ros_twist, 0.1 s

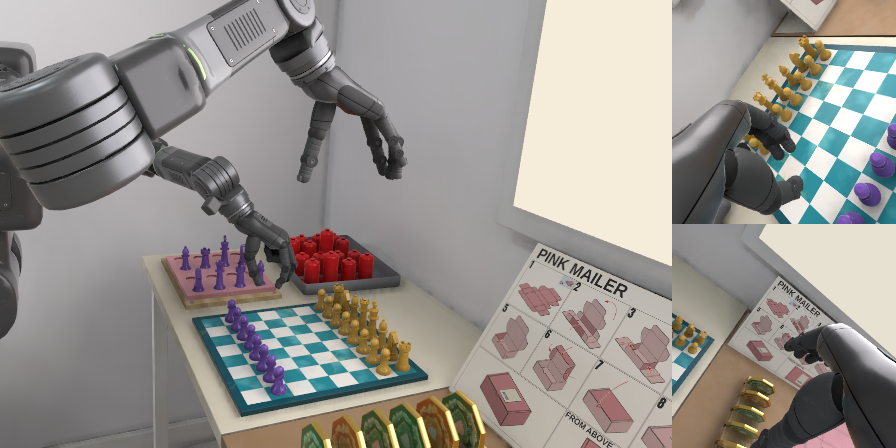R 434 -344 412, 5 0 -100, 100 0 5, 96, tips 15 -12 123, 21 106 124, 4 106 125, -13 107 122, -28 104 102. L 459 5 117, 5 -3 -100, -87 49 -5, 25, tips 15 -27 124, 24 -67 125, 6 -67 125, -9 -40 66, -21 -39 60. Base. Camera 88 -1032 565, 42 86 -28, 91 -42 7

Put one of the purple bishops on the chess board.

right_twist: {linear: {x: 0.000, y: 0.000, z: 0.000}, angular: {x: 0.00, y: 0.00, z: 0.00}}
right_gripper: {position: 0.096}
right_thumb: {thumb_x: 0.000, thumb_y: 0.000, thumb_z: 0.000}
right_index: {index_x: 0.000, index_y: 0.000, index_z: 0.000}
right_middle: {middle_x: 0.000, middle_y: 0.000, middle_z: 0.000}
right_ring: {ring_x: 0.000, ring_y: 0.000, ring_z: 0.000}
right_little: {little_x: 0.000, little_y: 0.000, little_z: 0.000}
left_twist: {linear: {x: 0.057, y: 0.226, z: -0.009}, angular: {x: 0.00, y: 0.00, z: 0.00}}
left_gripper: {position: 0.024}
left_thumb: {thumb_x: 0.000, thumb_y: 0.000, thumb_z: 0.000}
left_index: {index_x: 0.000, index_y: 0.000, index_z: 0.000}
left_middle: {middle_x: 0.000, middle_y: 0.000, middle_z: 0.000}
left_ring: {ring_x: 0.000, ring_y: -0.005, ring_z: 0.012}
left_little: {little_x: 0.000, little_y: 0.000, little_z: 0.000}
cmd_vel: {linear: {x: 0.000, y: 0.000}, angular: {z: 0.00}}
